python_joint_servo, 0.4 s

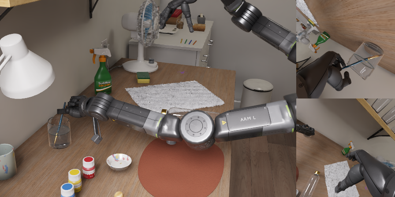R joints 120 23 -66 81 -109 103 -128, 576 -97 377, 0 0 -100, 100 0 0, 96, tips 15 -12 123, 21 106 124, 4 106 125, -13 107 122, -28 104 102. L joints 79 18 -39 33 82 -31 -148, 866 255 114, 97 20 -13, -13 90 41, 8, tips 18 -31 106, 18 -64 107, 7 -43 73, -10 -39 63, -22 -40 57. Torso joints 173. Camera 195 1121 642, 34 -85 -40, -92 -38 4
right.servo_j([2.093, 0.400, -1.154, 1.406, -1.903, 1.806, -2.233])
right.gripper.move(0.096)
right.move_thumb(0.015, -0.012, 0.123)
right.move_index(0.021, 0.106, 0.124)
right.move_middle(0.004, 0.106, 0.125)
right.move_ring(-0.013, 0.107, 0.122)
right.move_little(-0.028, 0.104, 0.102)
left.servo_j([1.381, 0.313, -0.685, 0.571, 1.430, -0.547, -2.578])
left.gripper.move(0.008)
left.move_thumb(0.018, -0.031, 0.106)
left.move_index(0.018, -0.064, 0.107)
left.move_middle(0.007, -0.043, 0.073)
left.move_ring(-0.010, -0.039, 0.063)
left.move_little(-0.022, -0.040, 0.057)
torso.move(0.173)

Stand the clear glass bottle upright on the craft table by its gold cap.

left.servo_j([1.326, 0.390, -0.737, 0.766, 1.322, -0.543, -2.369])
left.gripper.move(0.007)
left.move_middle(0.007, -0.043, 0.074)
left.move_ring(-0.010, -0.040, 0.066)
left.move_little(-0.022, -0.039, 0.059)
